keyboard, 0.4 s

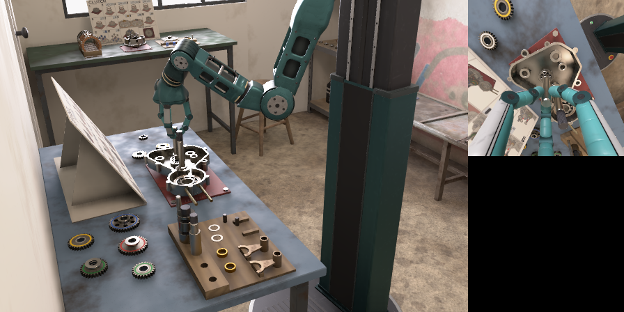R -186 519 1262, 0 100 1, 76 1 -65, 10, tips 0 -12 152, 12 7 152, -12 7 152. Base. Camera 1451, -1 43 90, 100 3 0

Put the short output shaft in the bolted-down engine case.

> a1 f13 s1 i1 z4
